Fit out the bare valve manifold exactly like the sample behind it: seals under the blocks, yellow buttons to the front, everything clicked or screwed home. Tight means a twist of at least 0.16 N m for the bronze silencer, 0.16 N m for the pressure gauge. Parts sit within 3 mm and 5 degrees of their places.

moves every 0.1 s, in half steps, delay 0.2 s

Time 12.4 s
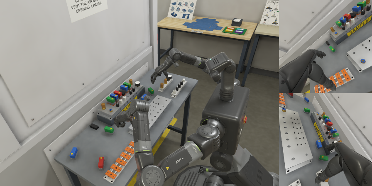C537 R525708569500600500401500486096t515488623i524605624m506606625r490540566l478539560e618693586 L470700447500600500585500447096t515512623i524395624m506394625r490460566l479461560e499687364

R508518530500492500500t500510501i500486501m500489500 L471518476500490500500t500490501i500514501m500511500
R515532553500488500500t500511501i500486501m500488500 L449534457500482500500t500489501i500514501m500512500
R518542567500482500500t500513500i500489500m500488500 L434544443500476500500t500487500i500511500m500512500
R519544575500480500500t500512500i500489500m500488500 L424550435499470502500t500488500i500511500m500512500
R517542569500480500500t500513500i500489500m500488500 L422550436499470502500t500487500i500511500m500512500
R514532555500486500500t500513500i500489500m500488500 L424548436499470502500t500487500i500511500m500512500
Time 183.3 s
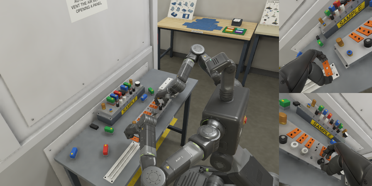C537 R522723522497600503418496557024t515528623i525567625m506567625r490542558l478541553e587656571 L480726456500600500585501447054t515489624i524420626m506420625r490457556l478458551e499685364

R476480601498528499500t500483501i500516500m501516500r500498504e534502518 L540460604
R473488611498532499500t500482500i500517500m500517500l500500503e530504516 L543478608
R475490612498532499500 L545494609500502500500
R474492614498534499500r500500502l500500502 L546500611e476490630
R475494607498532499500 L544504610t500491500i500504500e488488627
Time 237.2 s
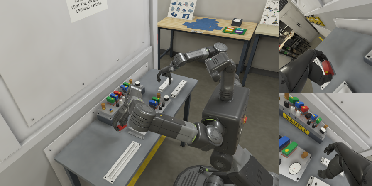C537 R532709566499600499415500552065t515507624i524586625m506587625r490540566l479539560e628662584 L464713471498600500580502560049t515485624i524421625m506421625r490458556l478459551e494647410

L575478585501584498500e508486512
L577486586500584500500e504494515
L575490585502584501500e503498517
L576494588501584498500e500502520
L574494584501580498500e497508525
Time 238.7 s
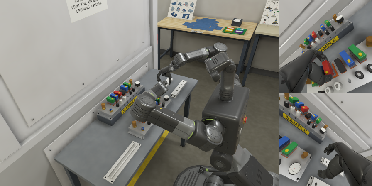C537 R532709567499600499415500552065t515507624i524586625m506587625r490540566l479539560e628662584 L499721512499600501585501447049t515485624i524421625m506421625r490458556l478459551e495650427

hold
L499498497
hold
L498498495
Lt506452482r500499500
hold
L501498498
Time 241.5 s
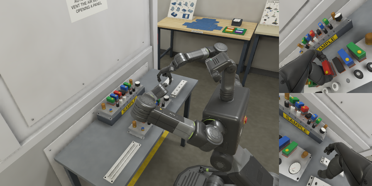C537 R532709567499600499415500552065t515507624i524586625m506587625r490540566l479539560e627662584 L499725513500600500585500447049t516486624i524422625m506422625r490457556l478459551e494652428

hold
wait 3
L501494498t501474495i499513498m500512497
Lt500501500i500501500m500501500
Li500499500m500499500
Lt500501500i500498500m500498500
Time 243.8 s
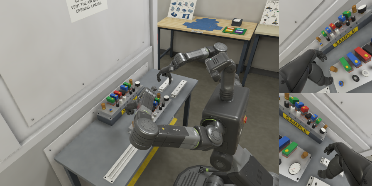C537 R532709566499600499415500552065t515507624i524586625m506587625r490540566l479539560e628662584 L477710477500600501585500447064t515493624i524414625m507413625r490460566l478460559e496653384

L472492452
L488496477
L497496492
hold
hold
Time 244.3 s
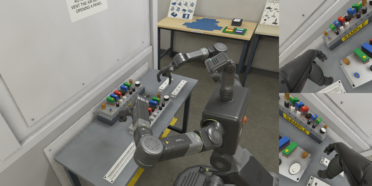C537 R532709566499600500415500552065t515507624i524586625m506587625r490540566l479539560e627662584 L470709466500600500585500447064t515493624i524414625m507413625r490460566l479461560e499658374

hold
hold
hold
L504498500
hold
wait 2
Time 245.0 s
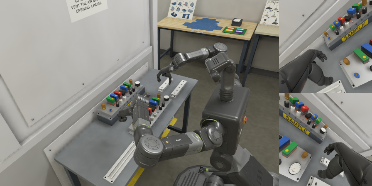C537 R532709566499600500415500552065t515507624i524586625m506587625r490540566l479539560e627662584 L471708467500600500585500447064t515493624i524414625m507413625r490460566l479461560e499657374

hold
hold
hold
hold
hold
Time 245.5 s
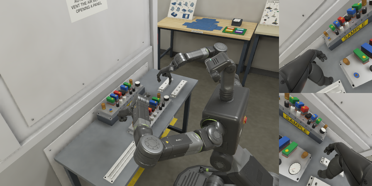C537 R532709566499600500415500552065t515507624i524586625m506587625r490540566l479539560e628662584 L471708467500600500585500447064t515493624i524414625m507413625r490460566l479461560e499657374

hold
hold
hold
hold
hold
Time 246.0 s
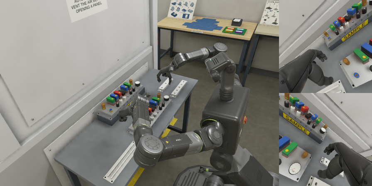C537 R532709566499600500415500552065t515507624i524586625m506587625r490540566l479539560e628662584 L471708467500600500585500447064t515493624i524414625m507413625r490460566l479461560e499657374

done
